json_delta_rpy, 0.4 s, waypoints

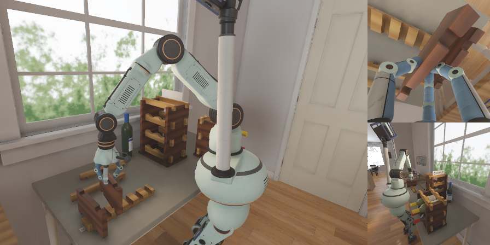R 333 372 171, 1 0 -100, 35 94 0, 12, tips 0 -23 147, 2 7 145, -10 6 143. Base. Camera -223 899 663, 40 -87 -30, -90 -44 7

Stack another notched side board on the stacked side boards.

{"arm": {"position": {"x": -28.0, "y": -102.6, "z": 50.0}, "rotation": {"roll": 0.5, "pitch": 0.3, "yaw": -22.5}, "grip": 0.00, "thumb": {"thumb_x": 0.0, "thumb_y": 21.7, "thumb_z": -10.7}, "index": {"index_x": -13.0, "index_y": -20.0, "index_z": -14.0}, "middle": {"middle_x": 10.5, "middle_y": -10.3, "middle_z": -8.0}}, "base": {"forward": 0.1, "left": -0.1, "turn_left": 0.0}}
